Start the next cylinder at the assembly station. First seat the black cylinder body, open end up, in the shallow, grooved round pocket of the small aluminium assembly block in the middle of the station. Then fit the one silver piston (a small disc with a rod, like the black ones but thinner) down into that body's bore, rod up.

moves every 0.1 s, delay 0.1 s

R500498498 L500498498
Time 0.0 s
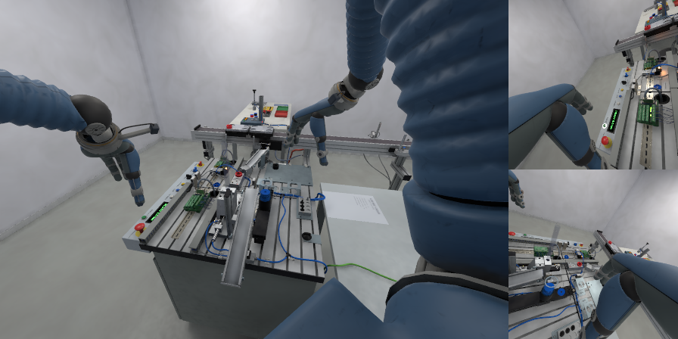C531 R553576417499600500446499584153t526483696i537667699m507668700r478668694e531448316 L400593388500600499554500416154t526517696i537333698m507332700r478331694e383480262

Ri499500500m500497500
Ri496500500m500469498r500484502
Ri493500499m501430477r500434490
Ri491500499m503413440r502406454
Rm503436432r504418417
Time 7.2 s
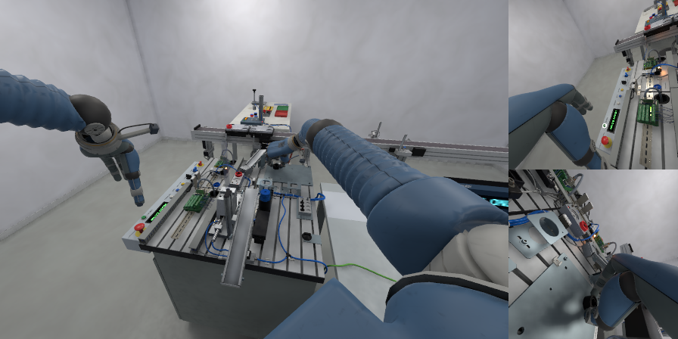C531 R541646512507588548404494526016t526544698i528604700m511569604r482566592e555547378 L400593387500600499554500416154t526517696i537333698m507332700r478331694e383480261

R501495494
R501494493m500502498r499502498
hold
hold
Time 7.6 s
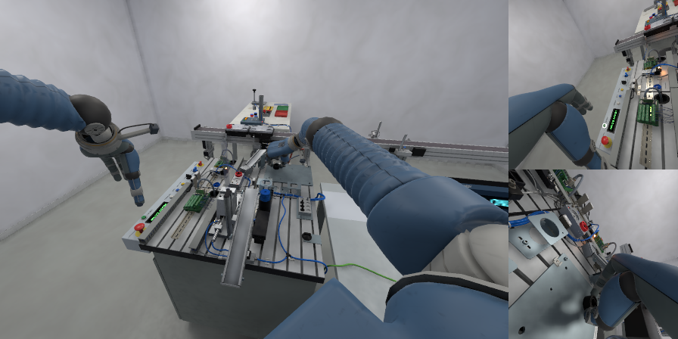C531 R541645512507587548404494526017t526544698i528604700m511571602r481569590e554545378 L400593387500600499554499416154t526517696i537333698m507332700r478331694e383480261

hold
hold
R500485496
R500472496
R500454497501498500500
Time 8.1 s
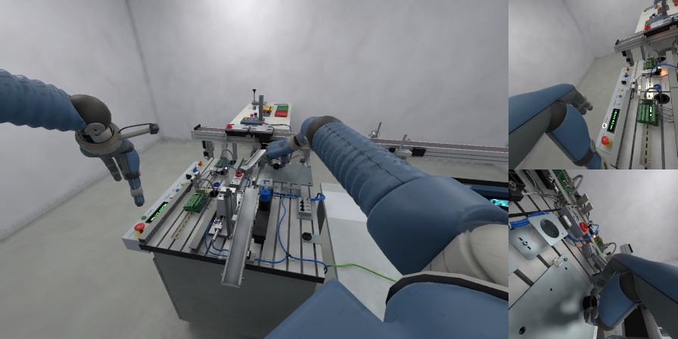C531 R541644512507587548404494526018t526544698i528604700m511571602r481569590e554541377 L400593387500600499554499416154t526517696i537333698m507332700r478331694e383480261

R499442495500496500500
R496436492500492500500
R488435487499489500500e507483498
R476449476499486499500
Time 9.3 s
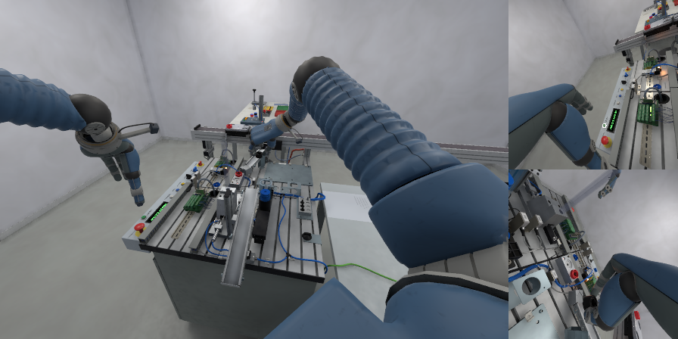C531 R508614488489587549401494488018t526544698i528604700m511571602r481569590e536504368 L400593387500600499554499416154t526517696i537333698m507332700r478331694e383480261

R443502455
R449513459
R456525464
R469537473
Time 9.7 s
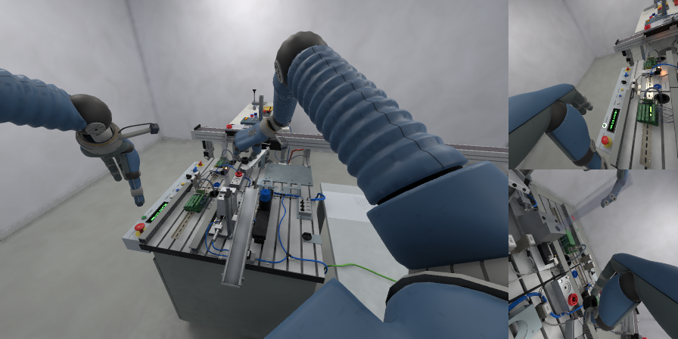C531 R489617474489587548401494487018t526544698i528604700m511571602r481569590e524497361 L400593387500600499555499416154t526517696i537333698m507332700r478331694e383480261

R479541481
R489536489
R494526493
R498514495 L500498498
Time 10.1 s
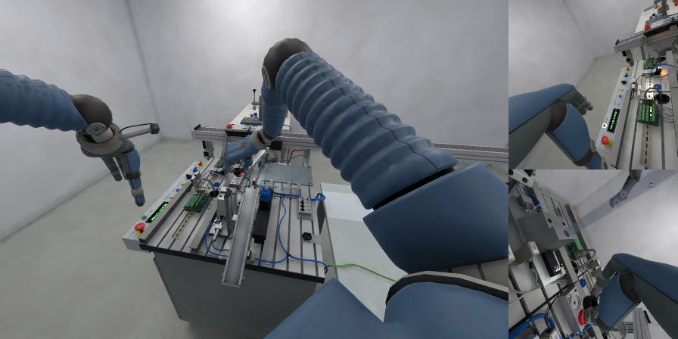C531 R482631469489587547401495487018t526544698i528604700m511571602r481569590e521503363 L400593388500600499555500416154t526517696i537333698m507332700r478331694e384480261

hold
hold
hold
hold
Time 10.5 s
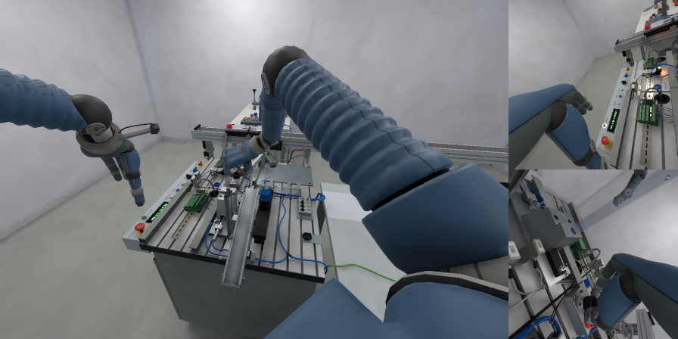C531 R481633468488587547401494486018t526544698i528604700m511571602r481569590e521504363 L400593387500600499555500416154t526517696i537333698m507332700r478331694e383480261

hold
hold
R500498499
hold
hold
R500498499
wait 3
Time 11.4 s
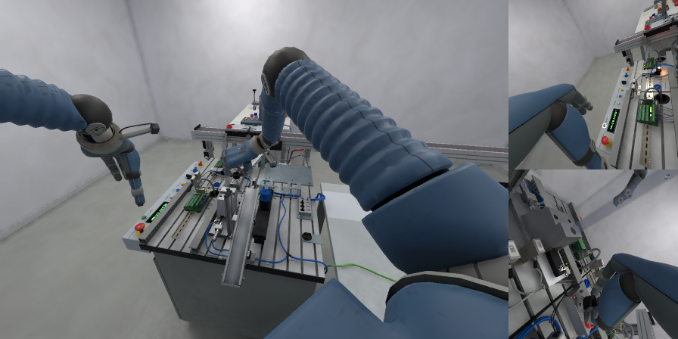C531 R481634468488587547401494486018t526544698i528604700m511571602r481569590e521505363 L400593388500600499554500416154t526517696i537333698m507332700r478331694e383480261

R500499498
R501501497
R501503496
R501504496
R500504497
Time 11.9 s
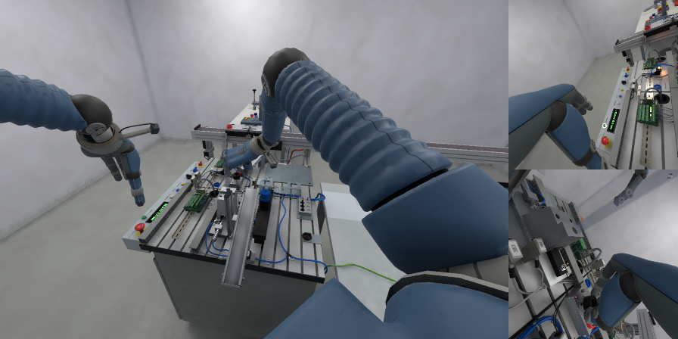C531 R481635468488587547401494486018t526544698i528604700m511571602r481569590e521505364 L400593387500600499554500416154t526517696i537333698m507332700r478331694e383480261

R500504497
R500504498
R500504498
R501503499
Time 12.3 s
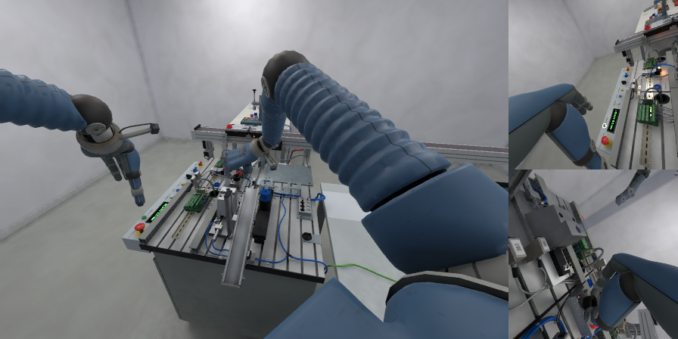C531 R481637467488587547401494486018t526544698i528604700m511571602r481569590e521507364 L400593387500600499554500416154t526517696i537333698m507332700r478331694e383480261

R501503498
R501502498
R500502498
hold
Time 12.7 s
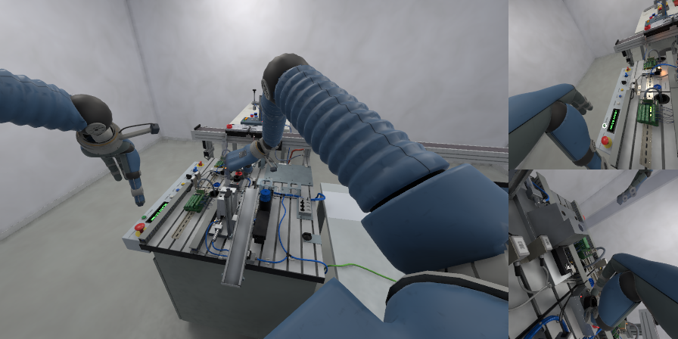C531 R482639467488587547401494486017t526544698i528604700m511571602r481569590e521507365 L400593387500600499554500416154t526517696i537333698m507332700r478331694e383480261

hold
R500498498
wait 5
Rt501507499i501494499
Rt500501500i500499500
R500498499t500499500i500501500
Rt500497500i500502500
Rt500496500i499503500
Rt500493500i499508500m500500503r500499503
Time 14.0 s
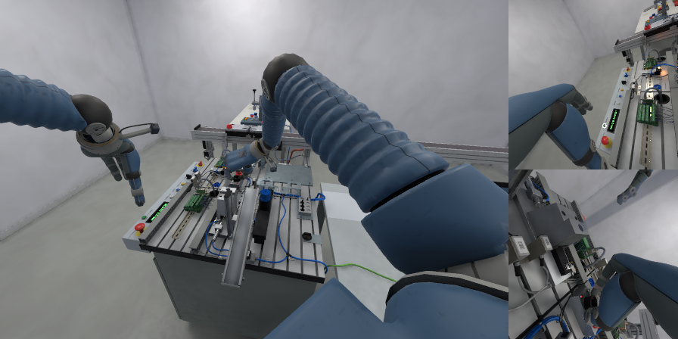C531 R482639468488587547401494486021t526541698i528606700m511571602r481569590e521508365 L400593388500600499554500416154t526517696i537333698m507332700r478331694e383480261

Rt501493500i499509500m500500506r500498508
Ri499506500m500500509r501498508
Rt501498500m500500510r501499509
Rm500499506r501499508
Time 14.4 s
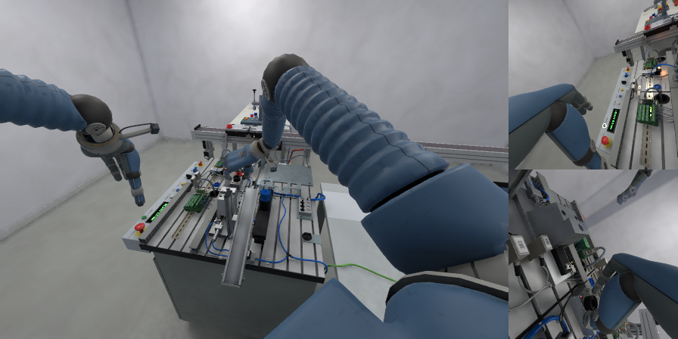C531 R482639468488587547401494486032t527534698i527615700m511571609r481566598e521508365 L400593387500600499554500416154t526517696i537333698m507332700r478331694e383480261

R500494498m499500503r500498507
R500486498m499500504
R504475497r500499502
R511463494499501500500r500500501
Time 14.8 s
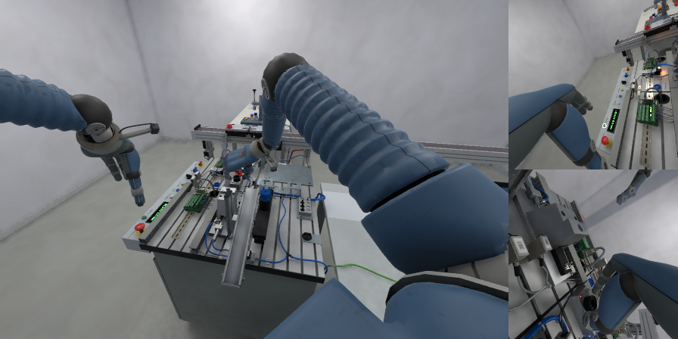C531 R482637467488587547401494486032t527534698i527615700m511570615r482564605e521505364 L400593387500600499554499416154t526517696i537333698m507332700r478331694e383480261

R525460489497503500500m500500503r500500501
R541468483495506500500m500500503
R554481479492509500500m500500503
R560491477489511500500
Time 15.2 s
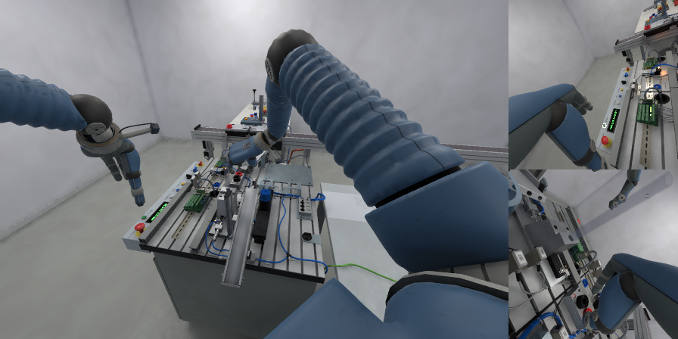C531 R491625463490589545401493491032t527534698i527615700m511570618r482564606e526493360 L401593387500600499554499416154t526517696i537333698m507332700r478331694e383480261

R562496477488512500500
R562498478486514500500
R562498477486515500500
R563498477485515500500
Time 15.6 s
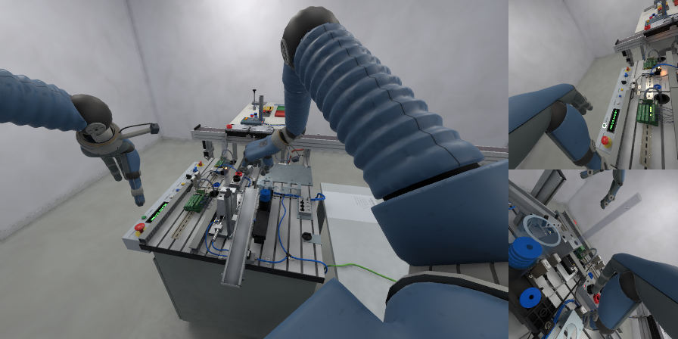C531 R512624455494594534401491507032t527534698i527615700m511570619r482564606e533488359 L400593388500600499554499416154t526517696i537333698m507332700r478331694e383480261

R564498476485515500500e520499505
R564498476485515499500e520501506
R565498476486515499500
R565498476486515499500
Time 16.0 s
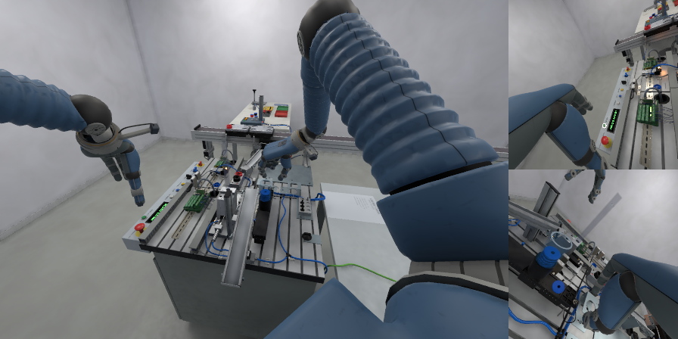C531 R533624446498598519404493526032t527534698i527615700m511570619r482564606e541485359 L400593388500600499554499416154t526517696i537333698m507332700r478331694e383480261

R565499476487514499500
R564501476488512499500
R561505478490510499500
R554512480493507499500
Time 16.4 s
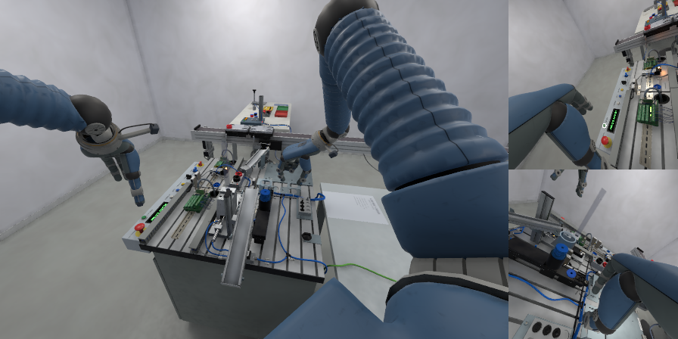C531 R554625437499600506409496541032t527534698i527615700m511570619r482564606e549484360 L400593388500600499554499416154t526517696i537333698m507332700r478331694e383480261

R543518483
R529522487498502499500
R518519491
R509512495
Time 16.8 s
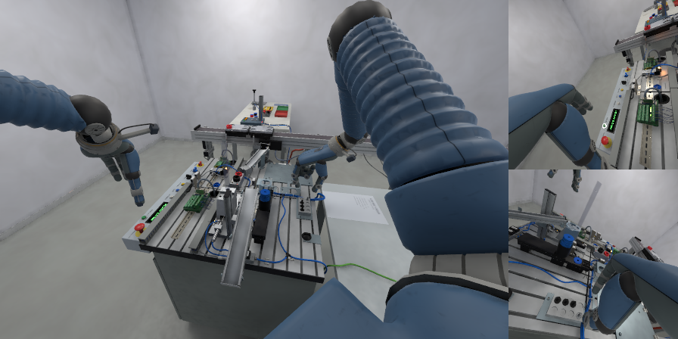C531 R568631432498600501411498546032t527534698i527615700m511570619r482564606e556488363 L400593388500600499554500416154t526517696i537333698m507332700r478331694e382480261

hold
hold
hold
Rt500499500i500502500
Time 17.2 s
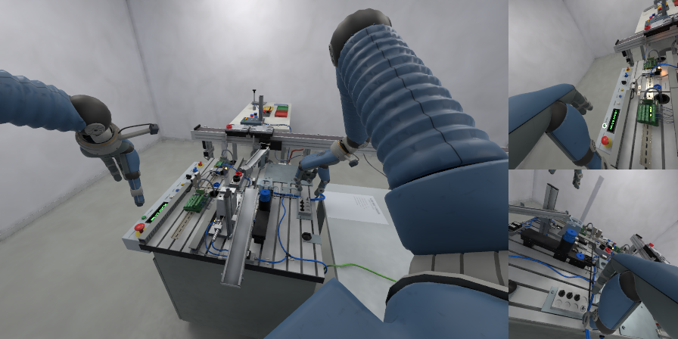C531 R570633431499600501411499546032t527534698i527615700m511570619r482564606e556489363 L400593388500600499554500416154t526517696i537333698m507332700r478331694e382480261

Rt499490502i499513502
Rt500474503i499529502
Rt500457500i500543498
Rt501464498i501533497
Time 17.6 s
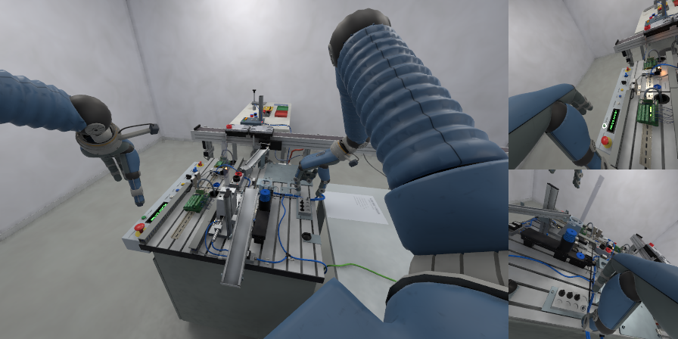C531 R570633431499600501411499546060t526517701i526636703m511570620r482564606e556489364 L400593388500600499554500416154t526517696i537333698m507332700r478331694e382480261

Rt500473495i501523495
hold
hold
hold
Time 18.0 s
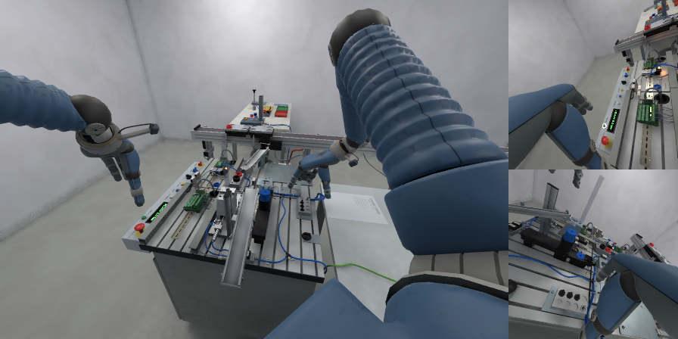C531 R570633431499600501411499546108t526484697i527666697m511570620r482564606e556489364 L400593388500600499554500416154t526517696i537333698m507332700r478331694e382480261

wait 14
R499499498t500512502i500486503
R499501498t500519502i500479503e503507504
R499504498
R500505498t500511500i500488500
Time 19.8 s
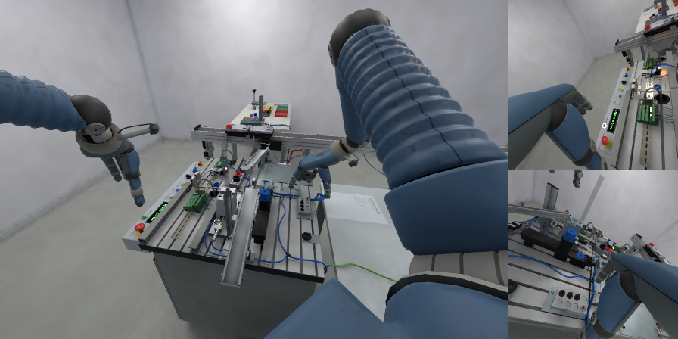C531 R569634431499600501411499546087t527497698i527650700m511570620r482564606e556490364 L400593388500600499554500416154t526517696i537333698m507332700r478331694e382480261

R500505498t500511500i500490500
R500506498t500513500i500490500
R499506498t500512500i500489500
R499507498t500510500i500490500
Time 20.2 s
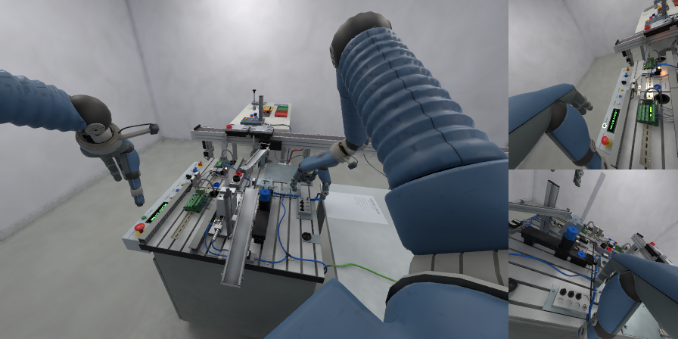C531 R569637431499600500411499546066t527511698i527637700m511570620r482564606e557491365 L400593388500600499554500416154t526517696i537333698m507332700r478331694e382480261

R500506498t500509500i500489500
R500506498t500509500i500489495
R500506498t500509497i501488488
R500506499t501509492i503488480
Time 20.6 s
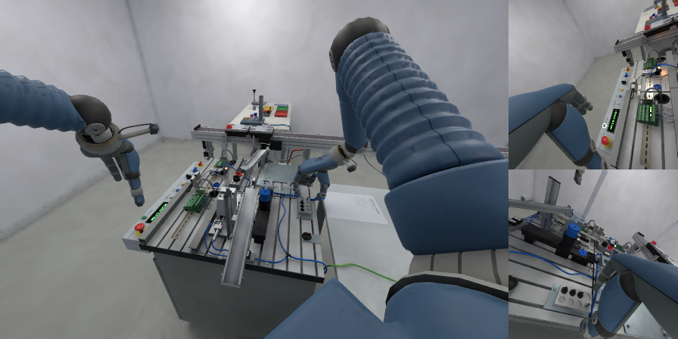C531 R569640431499600500411499546048t527522698i527622697m511570620r482564606e558493365 L400593388500600499554500416154t526517696i537333698m507332700r478331694e382480261

R500508499t502510486i503490484
R500510499i503490491
R500510498t500501497i502490497
R500509498t500503495i501494499
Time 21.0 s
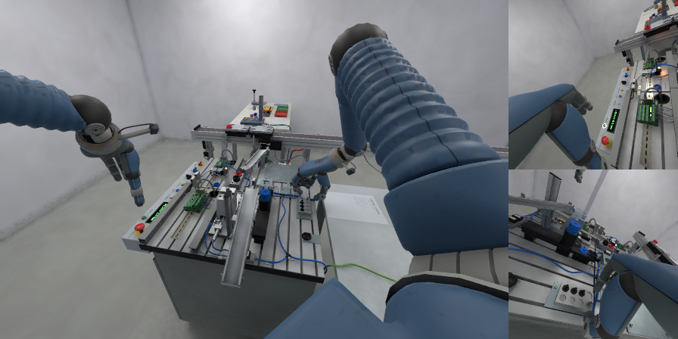C531 R569643431499600500411499546029t529534685i531608679m511570620r482564606e558496367 L400593388500600499555500416154t526517696i537333698m507332700r478331694e382480261

Rt501512491i500496500
Ri500498500
Rt501509495
Rt500494501
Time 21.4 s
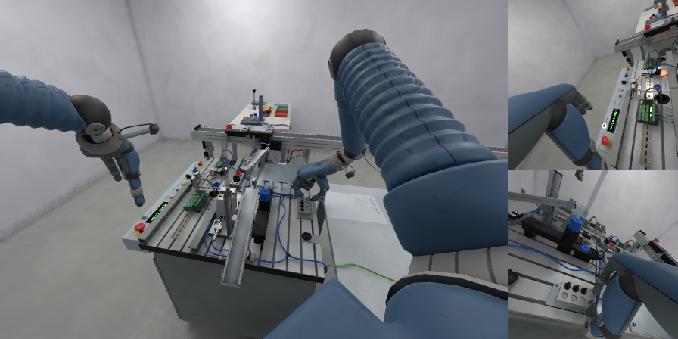C531 R569645431499600501411499546016t529544677i531603679m511570620r482564606e558497367 L400593388500600499554500416154t526517696i537333698m507332700r478331694e382480261

Rt500503500
hold
Rt500508498i500495500
Rt500506499
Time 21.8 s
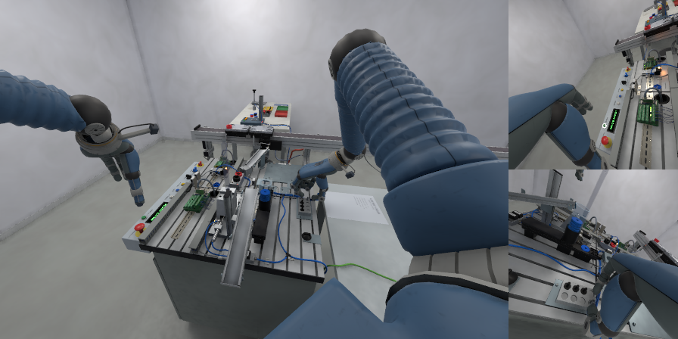C531 R569645431499600501411499546014t529546677i532602679m511570620r482564606e559497367 L400593388500600499554500416154t526517696i537333698m507332700r478331694e382480261

Ri500495500
Ri501495500
Rt500502500i501495500
Rt500502500i501495500
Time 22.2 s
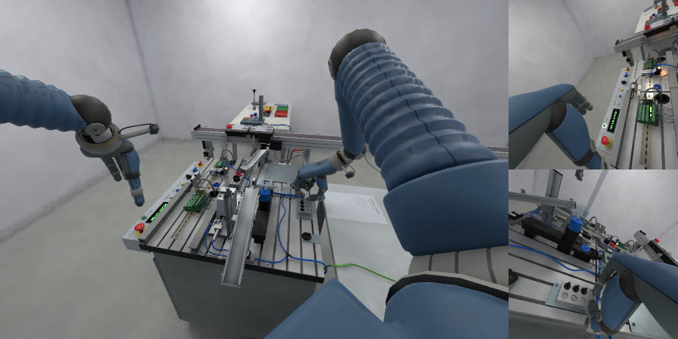C531 R569645431499600501411499546006t529551676i532596679m511570620r482564606e558497367 L400593388500600499555500416154t526517696i537333698m507332700r478331694e382480261

Rt500503500i500495500
Rt500504500i500495500
Rt500504500i500495500
Rt500504500i501494500
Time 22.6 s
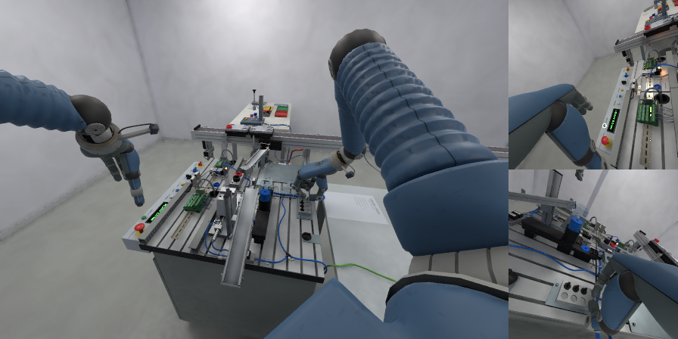C531 R569645431499600501411499546000t529555676i533590679m511570620r482564606e558497367 L400593388500600499554500416154t526517696i537333698m507332700r478331694e382480261

Rt500504500
Rt500504500
Rt500504500
Rt500500499
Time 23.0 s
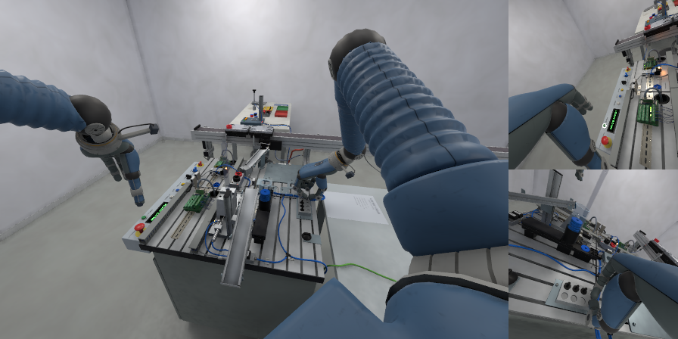C531 R569645431499600501411499546000t529559676i534586679m511570620r482564606e558497367 L400593388500600499554500416154t526517696i537333698m507332700r478331694e382480261

Rt500501499i500497498m500500499r500500499
Rm500500495r500500496
Rt500502499i500497498m500499495r500500495
Ri500498499m500499495r500500495
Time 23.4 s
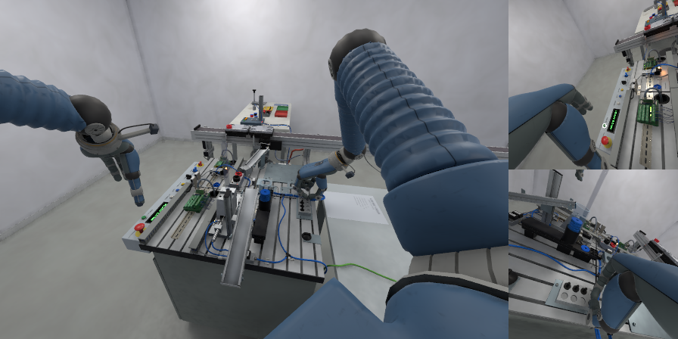C531 R569645431499600501411499546000t529559676i534585679m511570617r482565604e558497367 L400593388500600499554500416154t526517696i537333698m507332700r478331694e382480261

Rm500500495r500501496
Rr500501497
Rm500501497r500501497
hold
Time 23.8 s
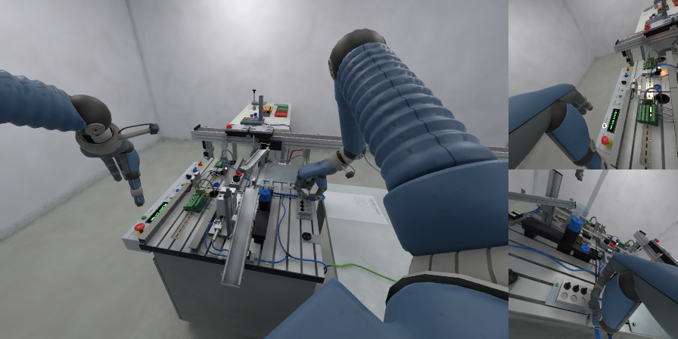C531 R569645431499600501411499546000t529559676i533585679m511570611r482566599e558497367 L400593388500600499554500416154t526517696i537333698m507332700r478331694e382480261

R499497499
hold
R499496499
hold
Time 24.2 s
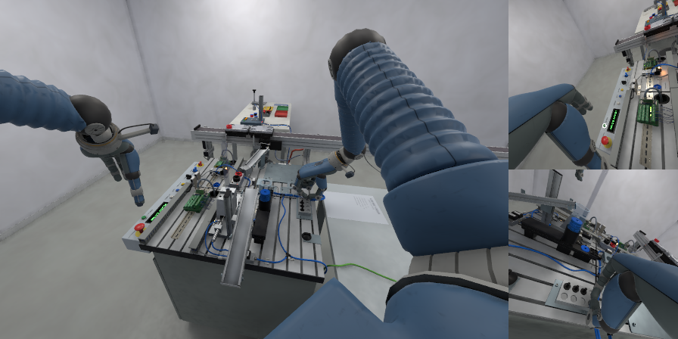C531 R569645431499600501411499546000t529559676i533585679m511571610r482566597e558497367 L400593388500600499554500416154t526517696i537333698m507332700r478331694e382480261

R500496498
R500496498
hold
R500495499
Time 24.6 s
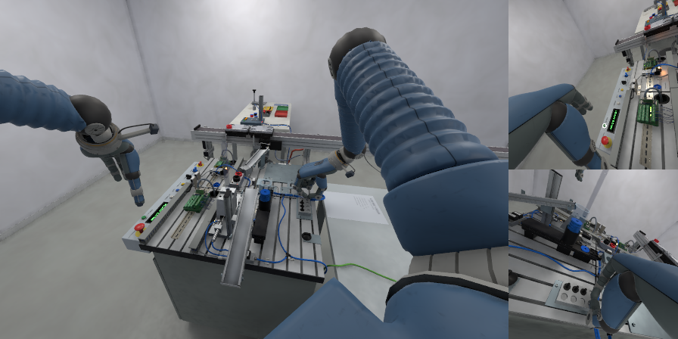C531 R569645431499600501411499546000t529559676i533585679m511571610r482566597e558496367 L400593388500600499554500416154t526517696i537333698m507332700r478331694e382480261

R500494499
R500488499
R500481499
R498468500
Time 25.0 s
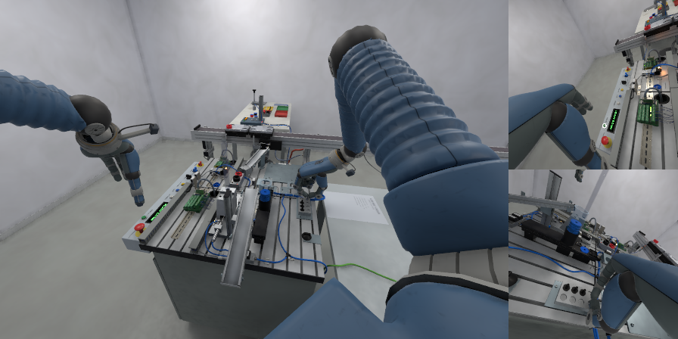C531 R569642431499600501411499546000t529559676i533585679m511571610r482566597e558494366 L400593388500600499554499416154t526517696i537333698m507332700r478331694e382480261

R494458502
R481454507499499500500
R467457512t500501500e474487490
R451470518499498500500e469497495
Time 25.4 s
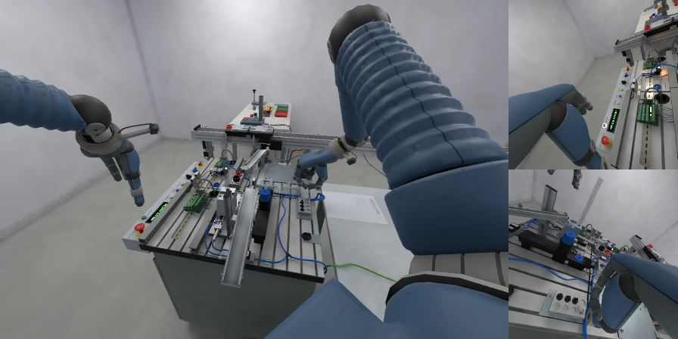C531 R564628433499600501411498546000t529560675i534584678m511570610r482566597e552486362 L400593388500600499555499416154t526517696i537333698m507332700r478331694e382480261

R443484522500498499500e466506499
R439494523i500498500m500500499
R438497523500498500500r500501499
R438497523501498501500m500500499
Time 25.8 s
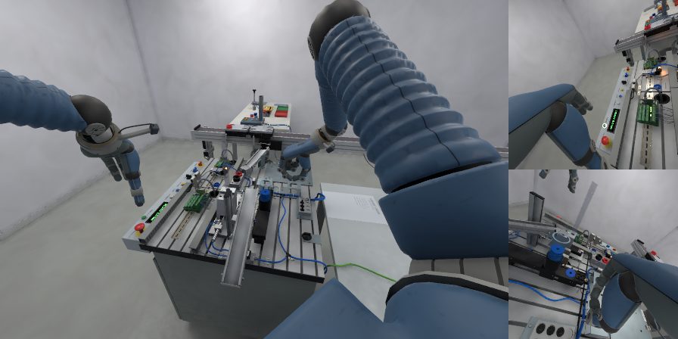C531 R545624442500600499410500544000t529561675i534583678m511570609r482566597e540488361 L400594388500600499555499416154t526517696i537333698m507332700r478331694e383480261

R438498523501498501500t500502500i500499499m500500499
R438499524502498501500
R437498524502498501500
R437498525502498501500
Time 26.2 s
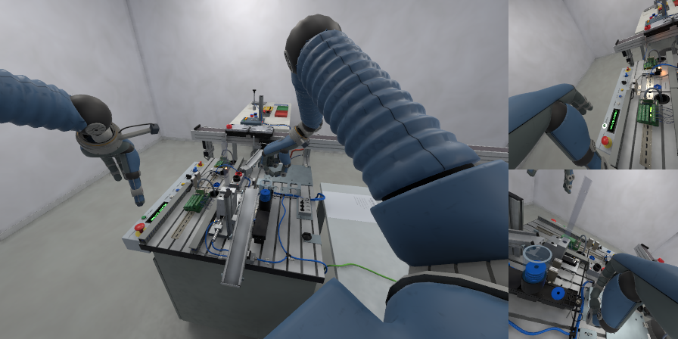C531 R524624451500600499409501541000t529561676i534584678m511570609r482567597e530494361 L400593388500600499555500416154t526517696i537333698m507332700r478331694e383480261

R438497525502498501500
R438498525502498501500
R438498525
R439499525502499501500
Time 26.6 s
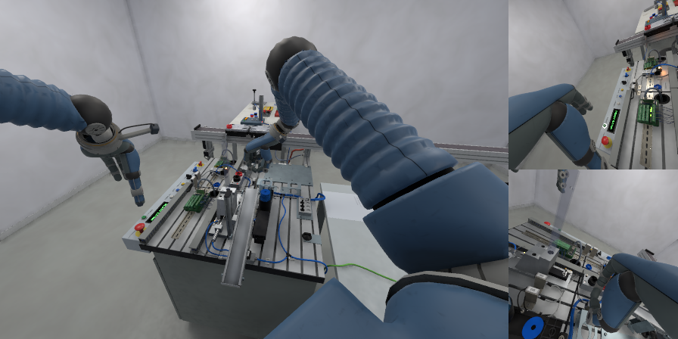C531 R503624460500600498408501539000t529561676i534584678m511570609r482567597e521503363 L400593388500600499555500416154t526517696i537333698m507332700r478331694e383480261

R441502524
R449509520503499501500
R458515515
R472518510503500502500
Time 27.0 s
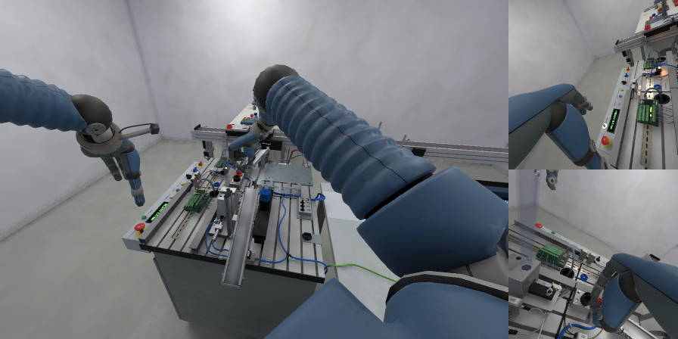C531 R485627468501600498407502538000t529561676i534584678m511570608r482567597e515516365 L400593387500600500555500416154t526517696i537333698m507332700r478331694e384480261

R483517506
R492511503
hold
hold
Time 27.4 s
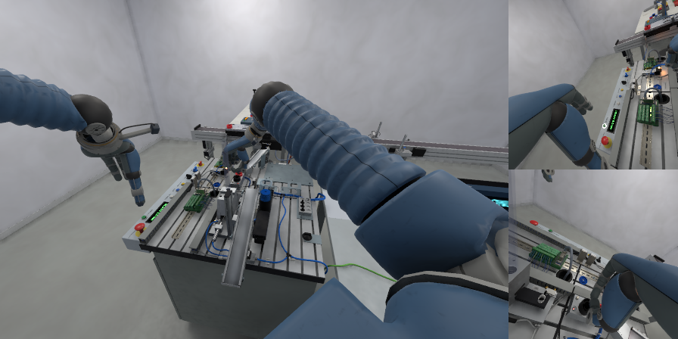C531 R481632471500600499407500538000t529561676i534584678m511570608r482567597e515521366 L401593387500600499554500416154t526517696i537333698m507332700r478331694e384480261

hold
R503487497e506502503
R508478494t501498500i500503500m500500502r500499502
R523473488501501500500t500494500i499510500m500501505r500498506
